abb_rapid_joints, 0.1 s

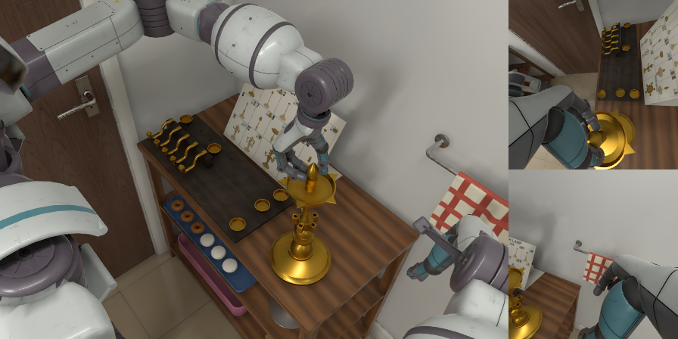R joints 95 96 -76 111 102 -54 19, 565 -504 445, 0 35 -93, 100 2 1, 43, tips 21 15 153, 22 101 155, 9 55 93. L joints 111 7 -94 92 102 -96 -152, 602 -186 381, 25 -38 -89, 49 -74 46, 28, tips 22 -33 153, 34 -82 154, 8 -81 154. Torso joints 539. Base. Camera 61 -608 1117, 44 51 -74, 76 -65 0
T_ROB_R: MoveAbsJ [95.2,95.7,-75.8,111.3,101.7,-53.9,18.9], vmax, fine, tool0;
T_ROB_R: g_MoveTo 42.7;
T_ROB_R: Set_thumb [21.3,14.7,153.0];
T_ROB_R: Set_index [21.6,101.0,154.7];
T_ROB_R: Set_middle [8.8,54.6,92.9];
T_ROB_L: MoveAbsJ [110.7,7.2,-93.6,91.6,101.6,-95.9,-152.5], vmax, fine, tool0;
T_ROB_L: g_MoveTo 27.7;
T_ROB_L: Set_thumb [21.8,-33.1,153.3];
T_ROB_L: Set_index [34.1,-81.6,154.1];
T_ROB_L: Set_middle [8.4,-80.7,154.3];
Set_torso [538.9];
Set_base [0.0,0.0,0.0];

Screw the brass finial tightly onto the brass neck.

T_ROB_R: g_MoveTo 42.2;
T_ROB_R: Set_thumb [21.9,15.0,153.1];
T_ROB_R: Set_index [21.6,101.6,154.7];
T_ROB_R: Set_middle [8.8,54.7,92.4];
T_ROB_L: g_MoveTo 37.4;
T_ROB_L: Set_thumb [21.8,-27.1,153.3];
T_ROB_L: Set_index [34.1,-87.6,154.1];
T_ROB_L: Set_middle [8.4,-87.7,154.3];
Set_base [0.1,0.0,0.0];
